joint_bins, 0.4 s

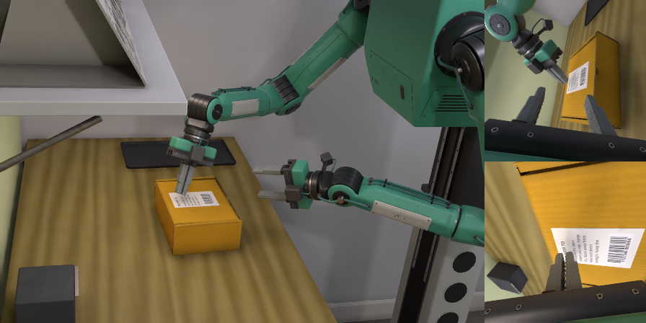R joints 27 27 -43 98 43 -72 123, 590 -104 113, 29 37 -88, -94 -8 -34, 3. L joints -23 7 -31 120 10 -21 85, 411 -24 168, 78 -58 -23, -31 -3 -95, 60. Torso joints 868. Base. Camera 822 1290 862, -24 -87 -42, -97 22 9

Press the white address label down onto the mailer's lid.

127 127 127 124 127 132 126 15 128 129 128 129 129 128 128 138 129 128 128 128
